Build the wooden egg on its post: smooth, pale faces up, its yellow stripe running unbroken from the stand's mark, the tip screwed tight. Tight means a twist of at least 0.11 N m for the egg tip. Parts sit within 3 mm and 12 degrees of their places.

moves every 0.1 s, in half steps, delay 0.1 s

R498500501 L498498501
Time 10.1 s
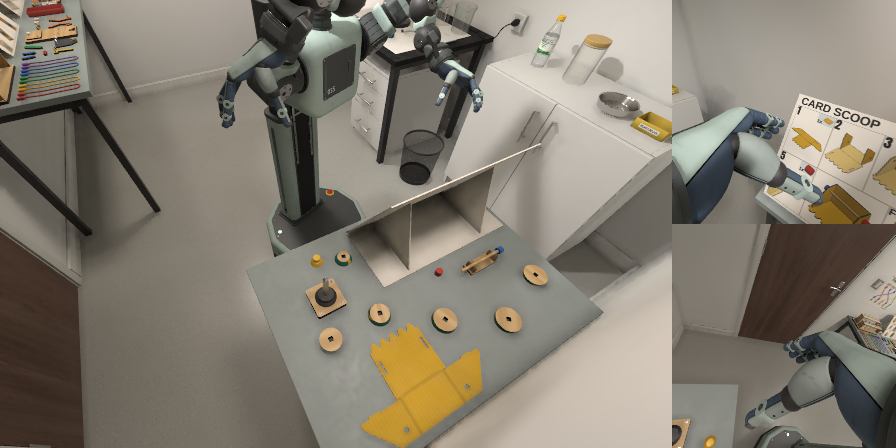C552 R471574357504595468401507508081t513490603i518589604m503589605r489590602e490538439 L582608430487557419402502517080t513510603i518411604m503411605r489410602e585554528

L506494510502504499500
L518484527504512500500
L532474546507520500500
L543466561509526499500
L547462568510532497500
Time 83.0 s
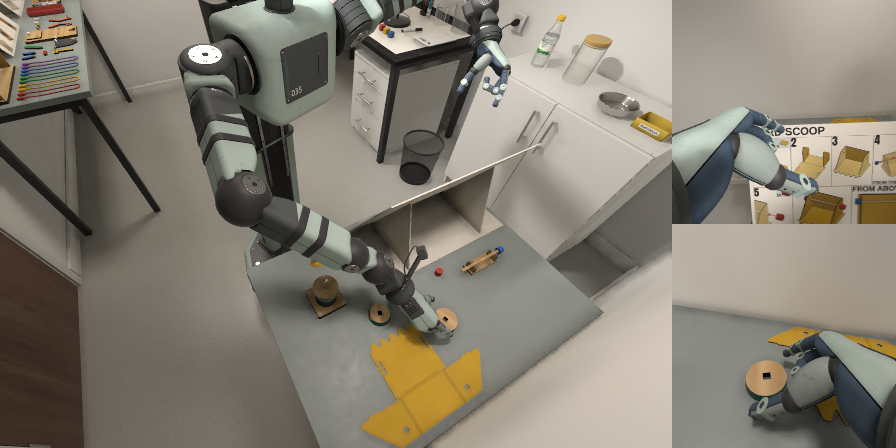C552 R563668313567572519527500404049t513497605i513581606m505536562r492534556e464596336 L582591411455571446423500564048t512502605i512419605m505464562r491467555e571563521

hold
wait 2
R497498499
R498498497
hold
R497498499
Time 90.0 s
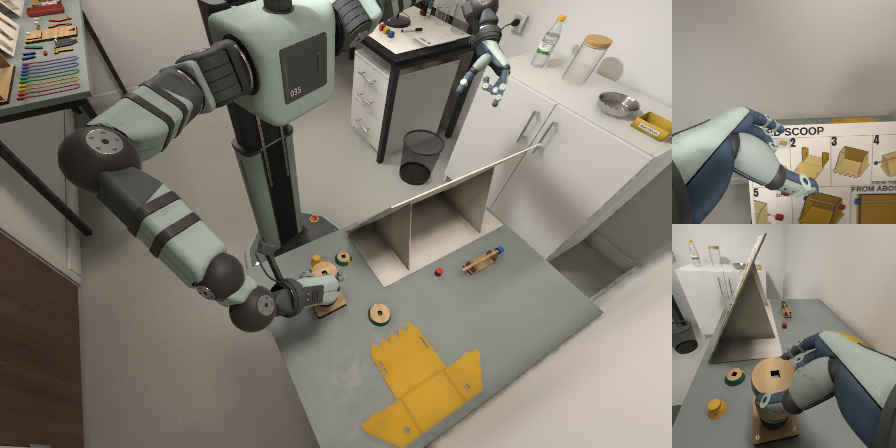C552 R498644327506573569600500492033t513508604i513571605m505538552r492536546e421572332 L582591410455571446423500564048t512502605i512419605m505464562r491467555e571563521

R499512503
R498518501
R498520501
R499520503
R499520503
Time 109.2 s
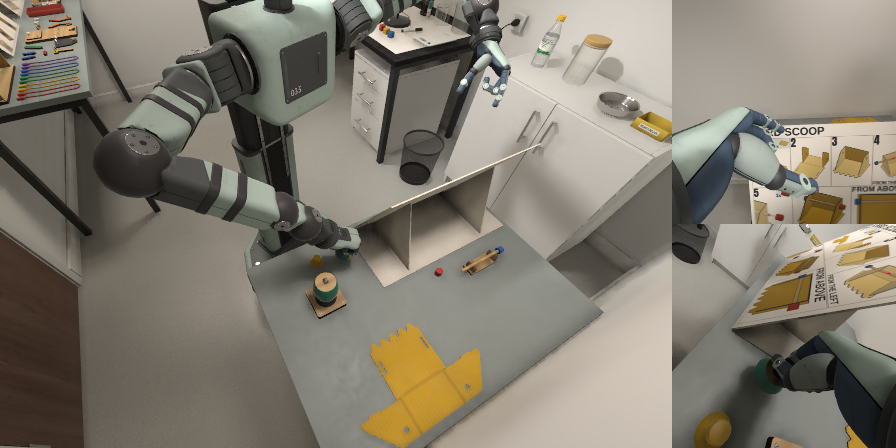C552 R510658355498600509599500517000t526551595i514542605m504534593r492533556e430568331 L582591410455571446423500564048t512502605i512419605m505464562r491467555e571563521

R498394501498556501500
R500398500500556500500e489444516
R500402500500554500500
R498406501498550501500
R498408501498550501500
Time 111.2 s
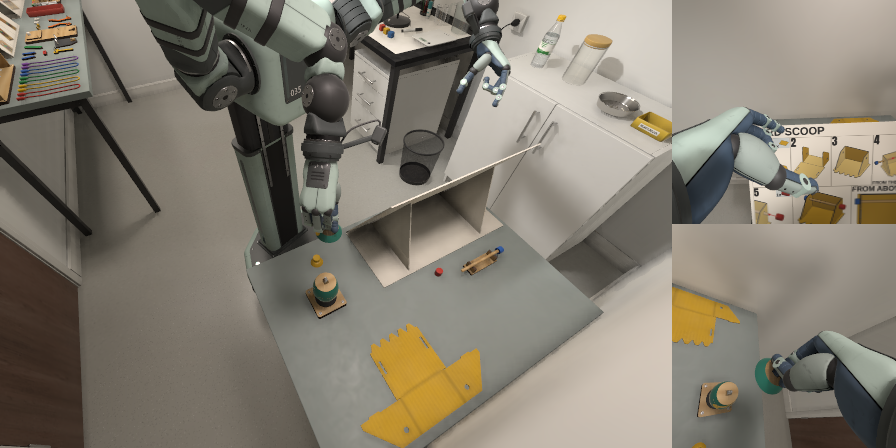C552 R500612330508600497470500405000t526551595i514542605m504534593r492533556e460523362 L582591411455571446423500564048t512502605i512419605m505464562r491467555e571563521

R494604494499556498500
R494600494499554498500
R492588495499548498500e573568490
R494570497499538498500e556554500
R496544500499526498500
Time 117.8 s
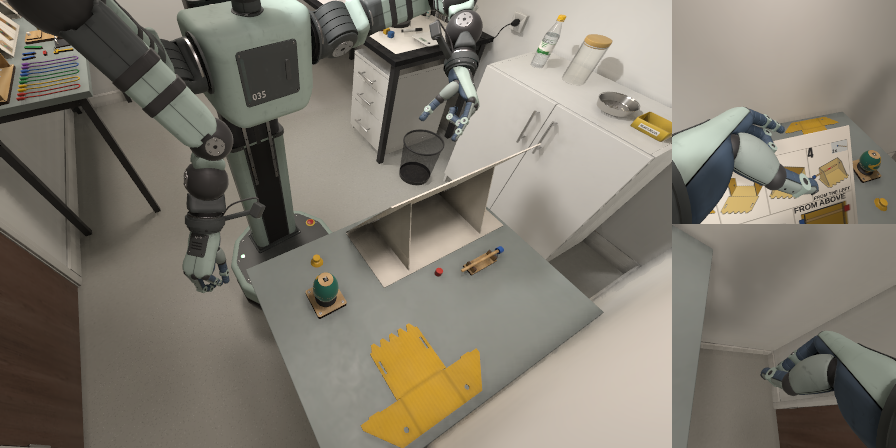C552 R450637321504600499480500402000t524533604i514541605m504547605r492533556e422530356 L555592388445571456437499577048t512502605i512419605m505464562r491467555e564563500

B467488564
B468488562
B473490553
B481493538
B491496520
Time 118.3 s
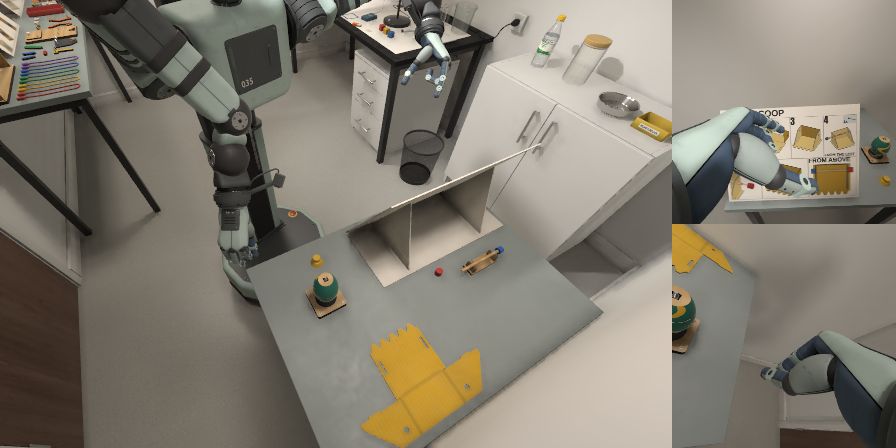C552 R461636334505600499499499400000t524533604i514541605m504547605r492533556e429530362 L551591421455571445423500563048t512502605i512419605m505464562r491467555e539563531

hold
hold
hold
hold
hold
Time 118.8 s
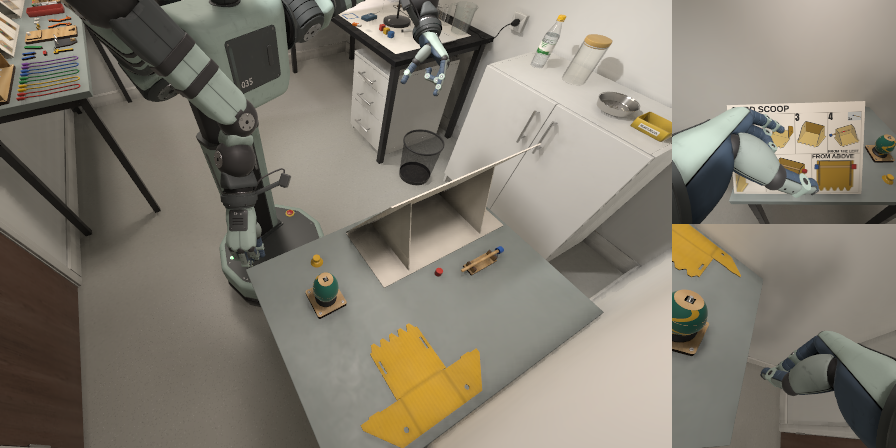C552 R463637334505600499501499400000t524533604i514541605m504547605r492533556e430530362 L552592422456571445422500562048t512502605i512419605m505464562r491467555e538563532

hold
hold
hold
hold
hold
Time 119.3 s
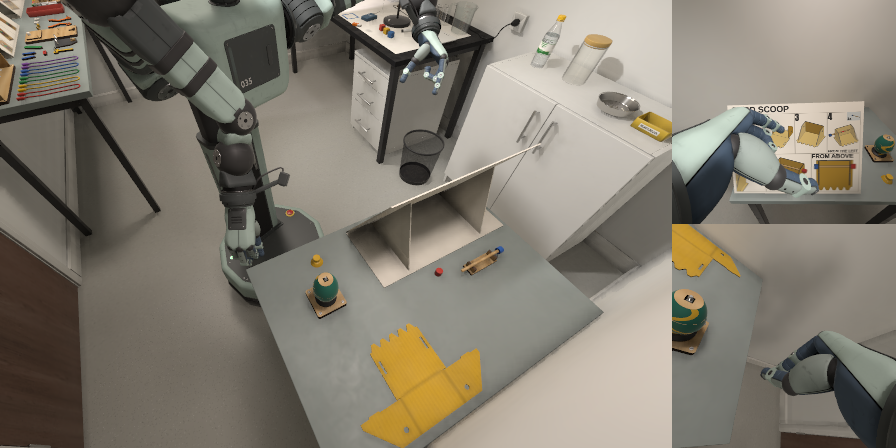C552 R463637334505600499500499400000t524533604i514541605m504547605r492533556e430530362 L551591422456571445422500562048t512502605i512419605m505464562r491467555e538563532

Ri500501500
Rt498493502i499509503m500497497
Rt495479503i498526503m501489484
Rt491465501i498540501m501487468
Rt491464497i499539497m501495466
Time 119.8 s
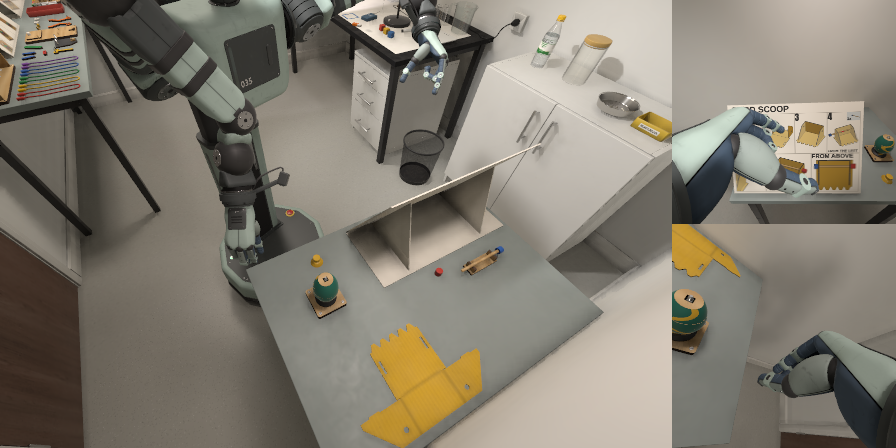C552 R462637334505600499500499400022t519515607i513564608m504536589r492533556e430530362 L551591422456571445422500562048t512502605i512419605m505464562r491467555e538563532

Rt493474496m501501474
hold
hold
hold
hold
R512506509500486500500t500503501i500493501
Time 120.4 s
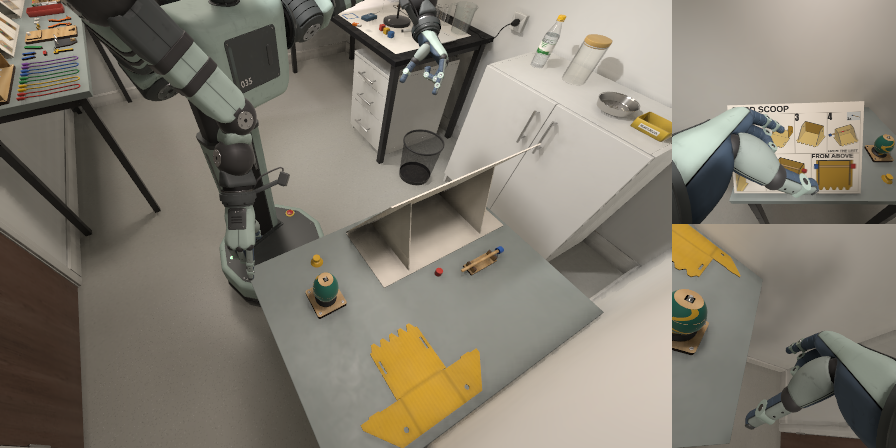C552 R462637334505600499500499400060t512490603i512589604m505537563r492533556e430530362 L551591422456571445422500562048t512502605i512419605m505464562r491467555e538563532

R527514519500472500500t500506501i500489501
R540520528501462502500t500510501i500487501
R546524531499456503500t500511500i500489500
R554526536499450503500t500511500i500489500
R557528538501444502500t500511500i500489500
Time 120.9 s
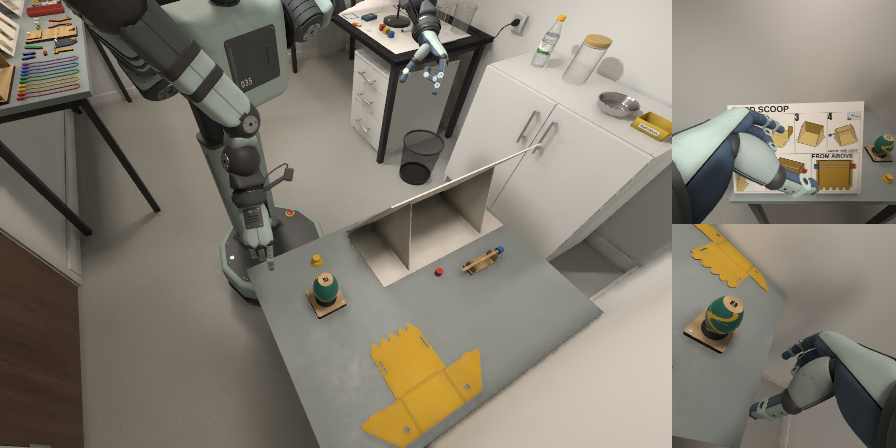C552 R472641340503600500530499405041t512501604i512573605m505537563r492533556e433533361 L551591422456571445422500562048t512502605i512419605m505464562r491467555e538563532

R558532540501442502500t500511500i500495500
R557536541500440500500t500511500i500495500
R556542539500440500500t500501500
R550546533498444501500t501510499i502485498m500500498r500501498
R537552527498448501500t500499500i500498500m500500499r500501500
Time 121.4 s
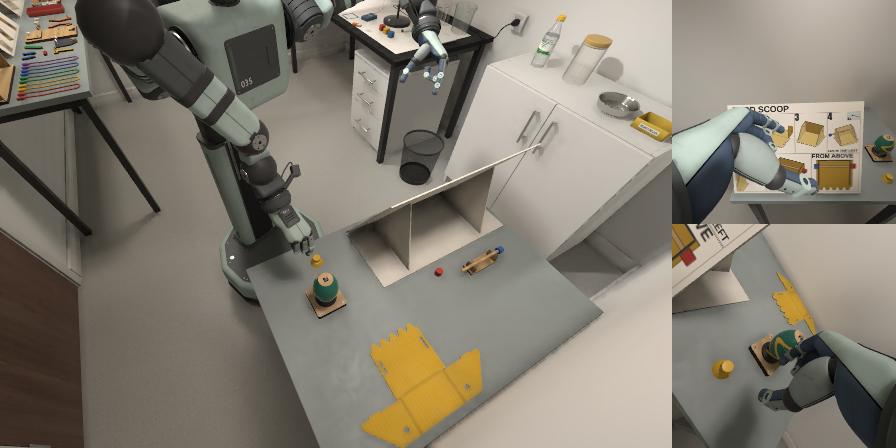C552 R487651351501600501574500433024t512513605i513563605m505537563r492533556e436543355 L551591422456571445422500562048t512502605i512419605m505464562r491467555e538563532

R526554520500452500500t500503500
R512550512500462500500i499505501m500500501r500500501
R503544505500472500500t500502500
R498526501500484500500
hold
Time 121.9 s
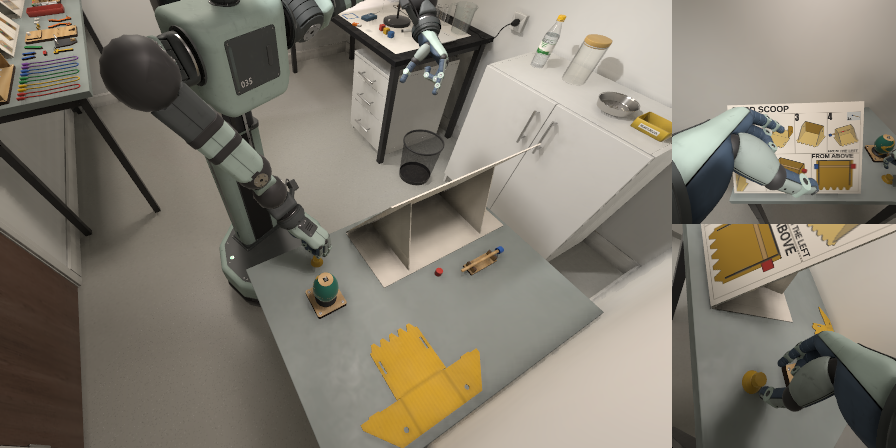C552 R493664354500600500592500462020t513517604i513561605m505537562r492534556e438554350 L551591422456571445422500562048t512502605i512419605m505464562r491467555e538563532

hold
hold
R497512502
R497526502
R498532501
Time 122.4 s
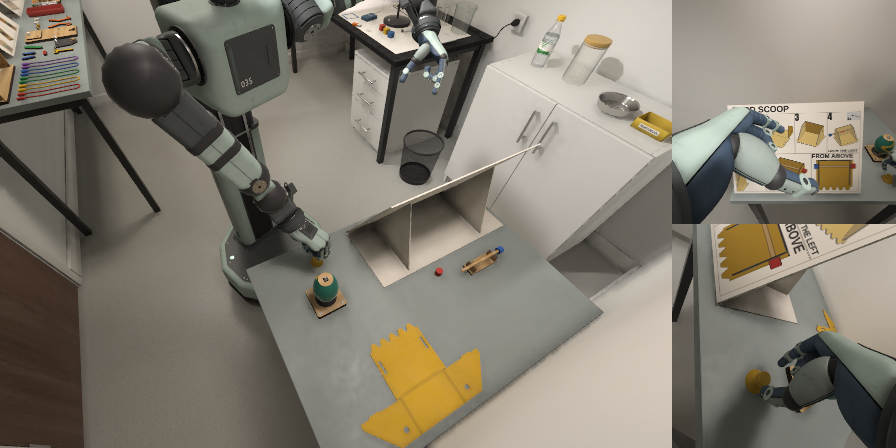C552 R492666354500600500593500463019t513517604i513562605m505537562r492534556e438556349 L551591422456571445422500562048t512502605i512419605m505464562r491467555e538563532

R499526498
R497516499
hold
hold
hold
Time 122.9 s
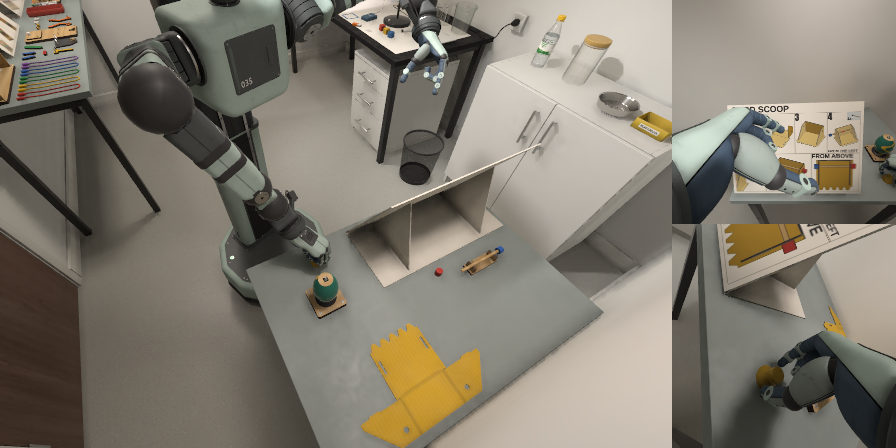C552 R492670354500600500593500462019t513517604i513562605m505537562r492534556e440559349 L551591422456571445422500562048t512502605i512419605m505464562r491467555e538563532

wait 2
Rt500503500i500496500
Rt500505500i500495500
Ri500495500
Rt500504500i500494500
Rt500504500i500494500
Rt500504500i501494500
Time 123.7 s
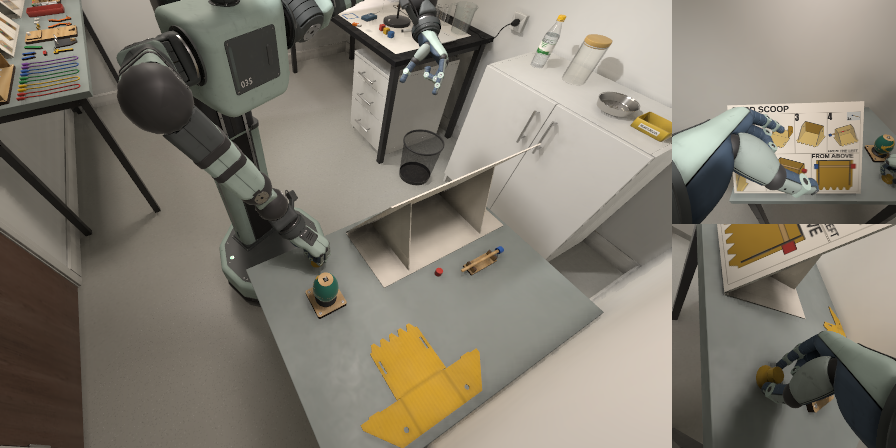C552 R493670354500600500593500462011t513522604i513555606m506537562r492534556e440559349 L551591422456571445422500562048t512502605i512419605m505464562r491467555e538563532

Rt500504500
Rt500503499i501495498
Rt500507498i501491497m500500498r500500498
Rt501511497i502488496m500500497
Rt501512497i501490497r500500497
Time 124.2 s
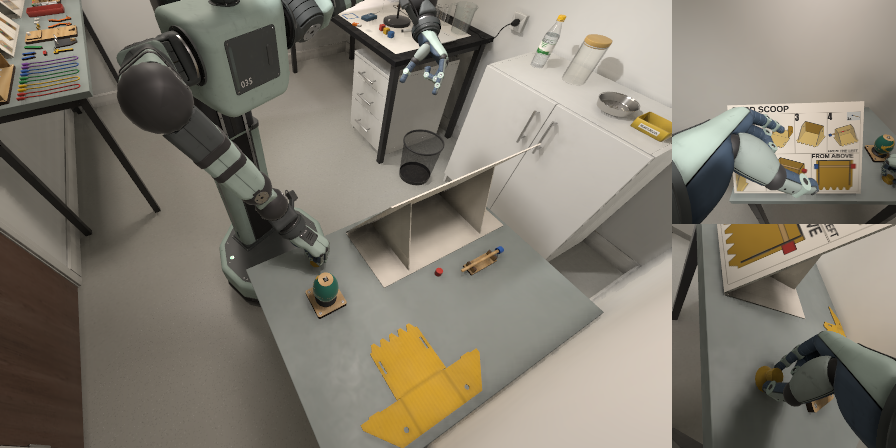C552 R492670354500600500593500462008t513523605i513552605m506537562r492534555e440559349 L551591422456571445422500562048t512502605i512419605m505464562r491467555e538563532

Rt501513497i501489497m500500497
Rm500500497r500500498
Rr500500498
hold
R498486501500496500500t501511497i502488496m500500497r500500498
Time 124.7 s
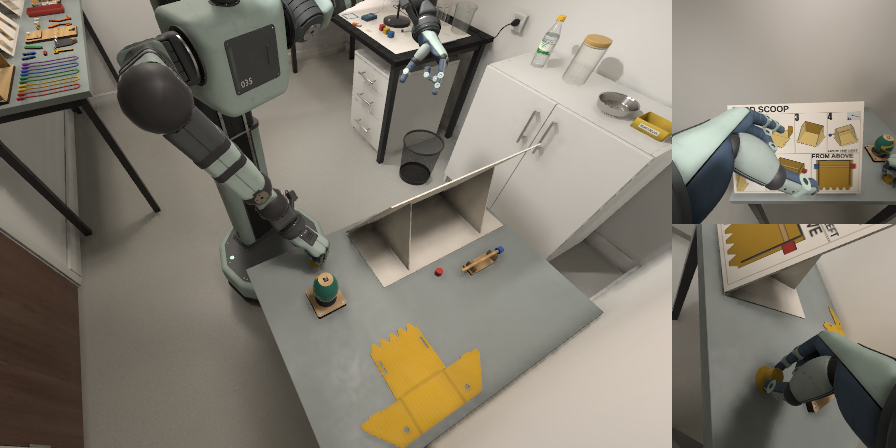C552 R492670354500600500593500462007t513525605i513552606m506537557r492534551e440559349 L551591422456571445422500562048t512502605i512419605m505464562r491467555e538563532

R497464499500490500500
R499448494500480500500r500500498e467462499
R502442487501470502500m500500498r500500498
R504442479501464502500
R506444471502462499500
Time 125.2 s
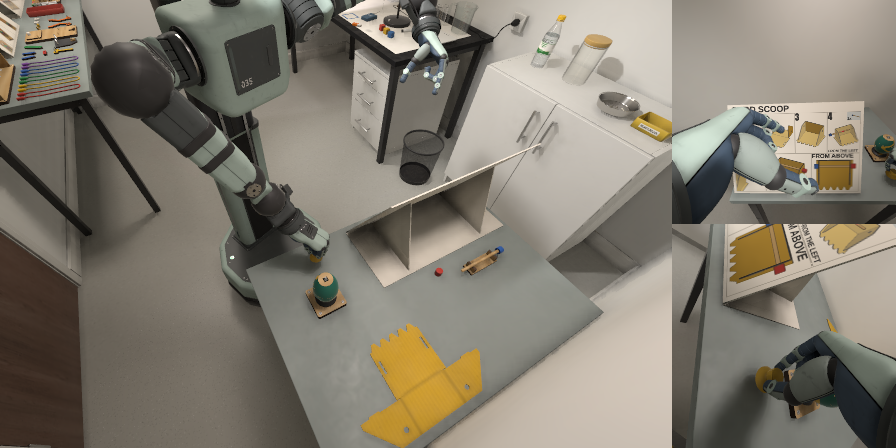C552 R493660352500600500598500479007t513524605i513552606m506537554r492534549e432550349 L551591422456571445422500562048t512502605i512419605m505464562r491467555e538563532

R506448464502460499500m500501499r500501499
R506452459500460500500
R510456457500460500500
R510460454500462500500
R511460452502462499500r499501499
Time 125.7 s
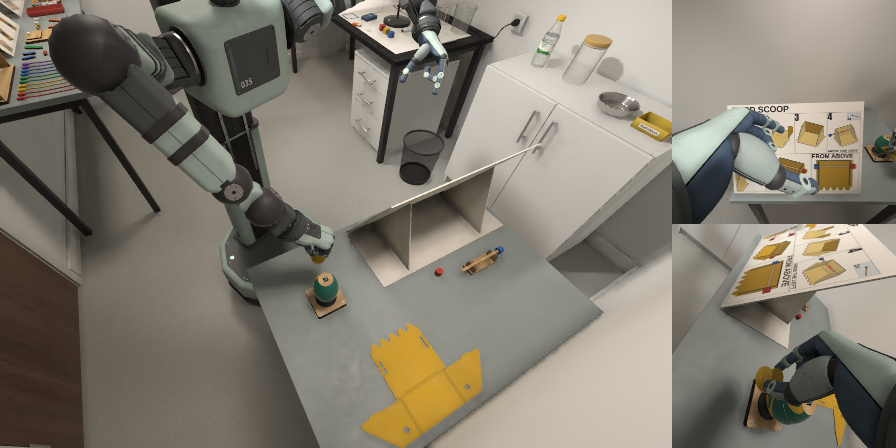C552 R495647342500600500599500515008t513524605i513552606m506538553r492535548e427546349 L551591422456571445422500562048t512502605i512419605m505464562r491467555e538563532

R510464450502462499500
R510474450501462502500
R511488452501464502500
R509496464500472500500
R503500485
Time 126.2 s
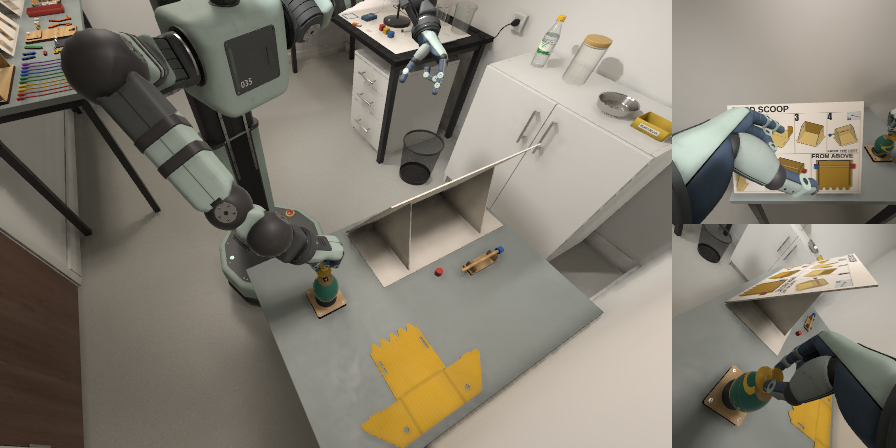C552 R499641329499600500588501547008t513524605i513552606m506538553r491536547e431552347 L551591422456571445422500562048t512502605i512419605m505464562r491467555e538563532

R499500498
hold
hold
hold
R501506502
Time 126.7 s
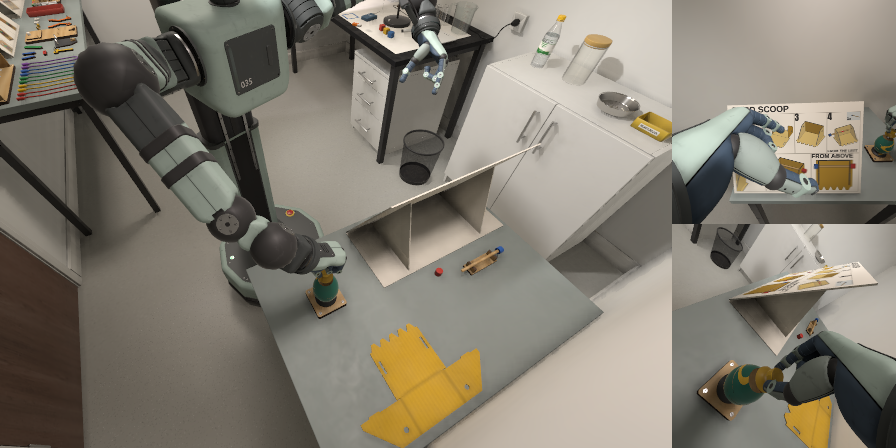C552 R499641328500600500587500549008t513524605i513552606m506538553r491536547e431553347 L551591422456571445422500562048t512502605i512419605m505464562r491467555e538563532

R502510503502500499500
R500508504
hold
hold
hold
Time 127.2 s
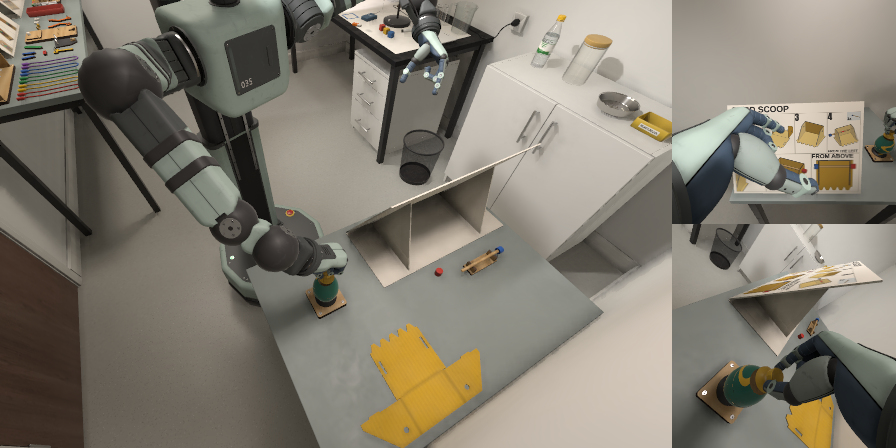C552 R499643328500600501587500549008t513524605i513552606m506538553r491536547e431554347 L551591422456571445422500562048t512502605i512419605m505464562r491467555e538563532

hold
R497504499
R497508499497500499500
R498510501
R498498501500500500500
Rt501512496i502490497
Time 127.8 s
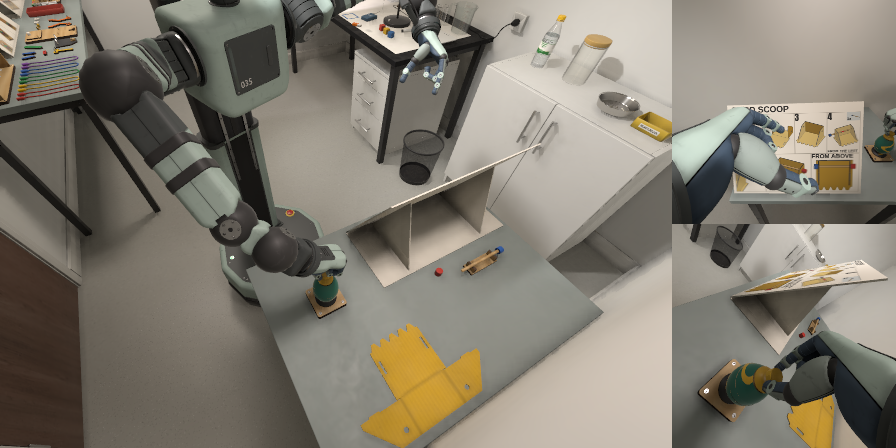C552 R499644328500600500587500549008t513523605i513551605m506538553r491536547e432555347 L551591422456571445422500562048t512502605i512419605m505464562r491467555e538563532

hold
hold
hold
hold
R499496503497538499500
R499498503497576499500
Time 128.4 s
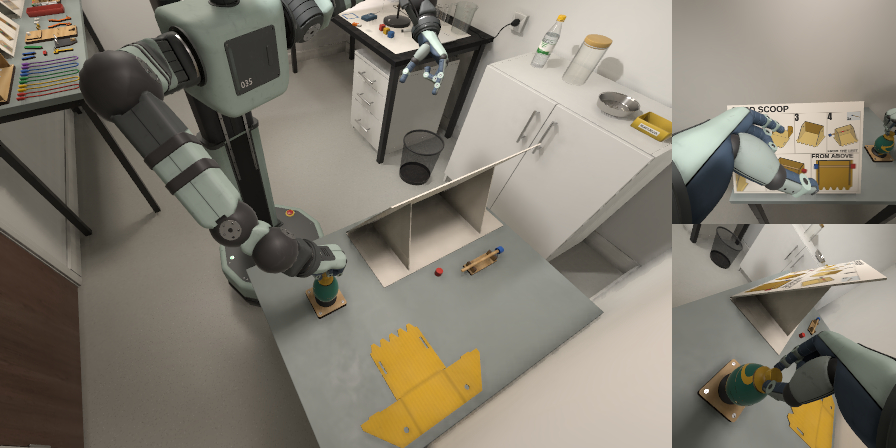C552 R499644328500600500588500547008t514523604i514551605m506538553r491536547e431553347 L551591422456571445422500562048t512502605i512419605m505464562r491467555e538563532

R497496502499594498500
R498496501500596500500
R498498501498596501500t503513497i501491497
R498498501497590499500
R498496501497558499500
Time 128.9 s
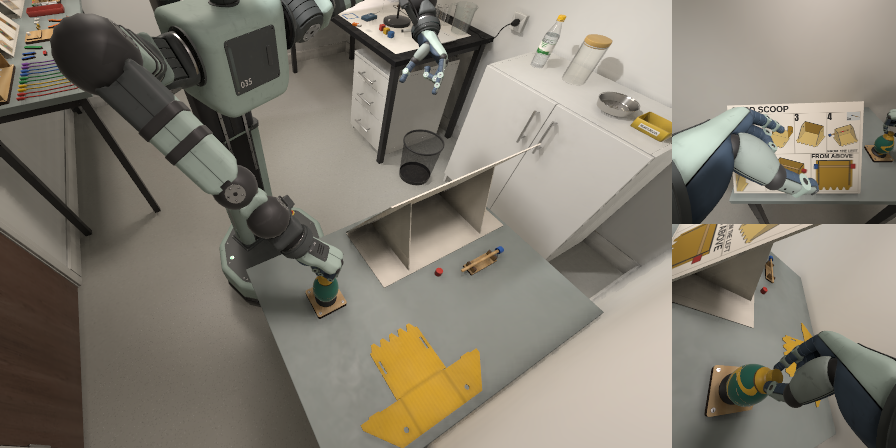C552 R499644328500600500594500465008t512524604i514551606m506538553r491536547e430544351 L551591422456571445422500562048t512502605i512419605m505464562r491467555e538563532

hold
R498498501500504500500
hold
hold
Rt502509497i501492497
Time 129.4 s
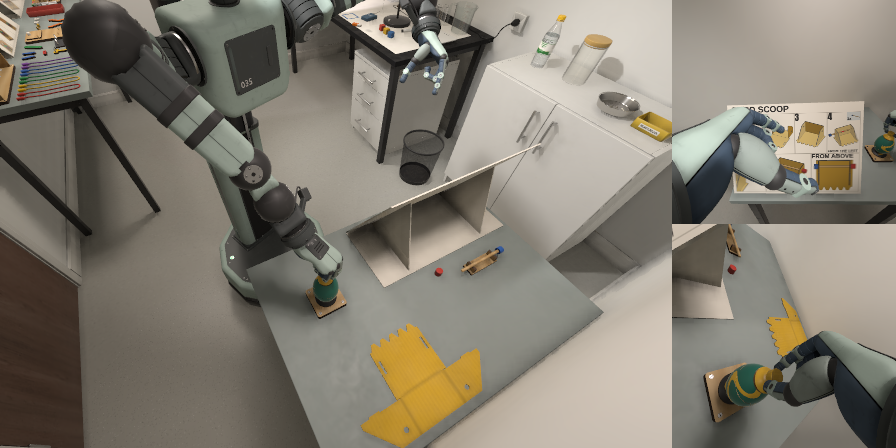C552 R499644328500600500586500449008t513524604i514551606m506538553r491536547e431543352 L551591422456571445422500562048t512502605i512419605m505464562r491467555e538563532

Rt500503499i500497499
Rt500499500i500501500
hold
Rt500499500i500501500
Ri500501500
Rt500497500i500503500
Rt501496500i500506500m500499503r500499502
Rt500497500i499505500m500500505r500499504
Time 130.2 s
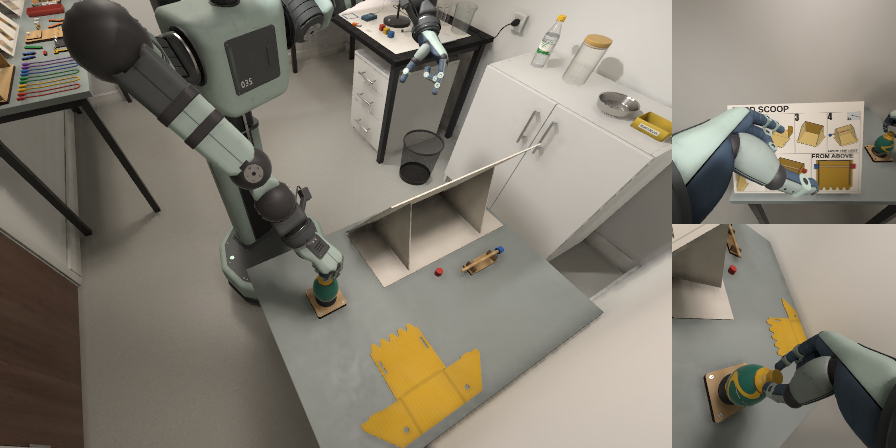C552 R500643328500600500586500449014t513520604i514556606m506538553r491536547e431543353 L551591422456571445422500562048t512502605i512419605m505464562r491467555e538563532

Rt500499500m500500505r500499504
Rt500501500m500500505r501499505
Rm499499504r501499504
R498500504m499500502r500499504
R500502516m500500502
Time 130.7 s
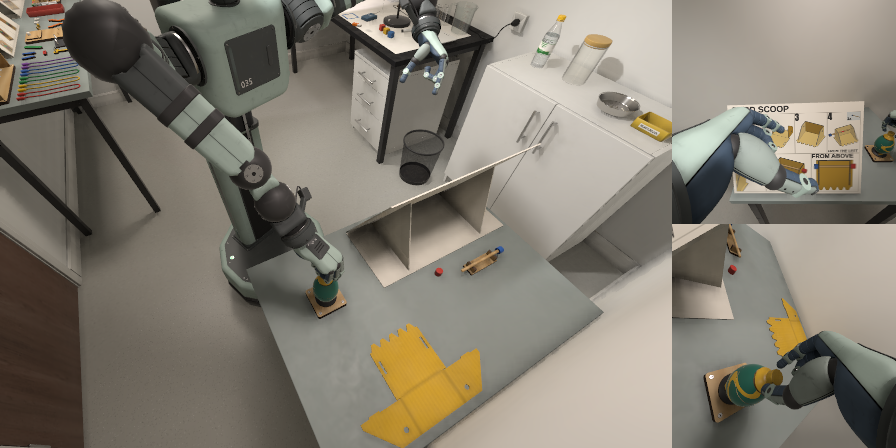C552 R499644328500600500586500449015t513520605i513559606m505537560r492534554e431543353 L551591422456571445422500562048t512502605i512419605m505464562r491467555e538563532

R499502531
R487500533501500502500r500500501e496496500
R474498527m500500501
R476498498
R482500473
